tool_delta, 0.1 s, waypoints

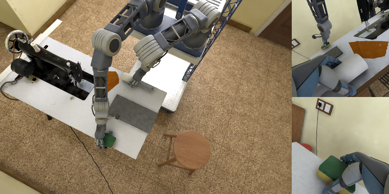R -120 1030 157, 32 89 -32, -42 -17 -89, 81, tips 13 -10 103, 18 89 104, 3 90 105, -11 90 102. L 11 1023 543, -37 93 5, 42 12 90, 70, tips 13 2 105, 18 -80 105, 3 -80 105, -10 -81 102. Camera 1052, 9 92 38, 100 -10 0

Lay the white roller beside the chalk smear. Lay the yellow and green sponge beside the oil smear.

R500500500500500500500t500503501i500497501m500497500r500497500 L500499500500500499497t500497500i500503500m500503500r500503500
